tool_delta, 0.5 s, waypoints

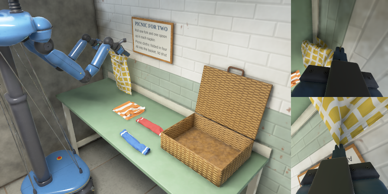R -162 560 1815, 58 62 53, -42 -33 85, 2. L -390 586 2067, 59 62 52, 43 -78 45, 3. Base. Camera 1772, -1 47 88, 100 3 0

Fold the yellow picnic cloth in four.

R545478479500500499501 L504449483500500500501 B500499500
